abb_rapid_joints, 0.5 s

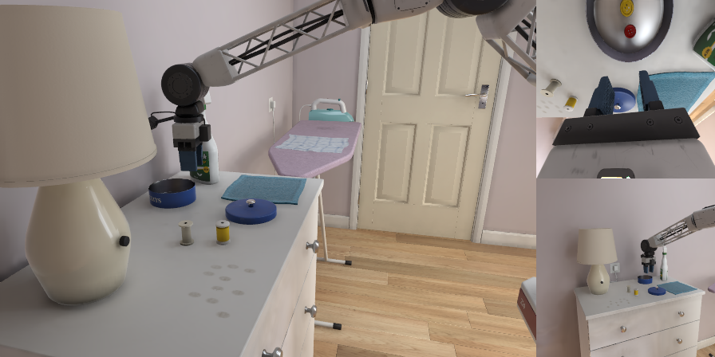R joints -10 28 14 71 0 67 0, 1018 172 105, 0 0 -100, 17 -98 0, 41. Camera 585 1021 376, 26 -91 -32, -96 -27 -1
MoveAbsJ [-9.8,27.5,14.3,71.1,0.0,66.9,-0.2], vmax, fine, tool0;
g_MoveTo 40.5;

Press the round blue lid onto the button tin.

MoveAbsJ [-12.3,17.9,17.5,84.5,0.0,60.1,2.2], vmax, fine, tool0;
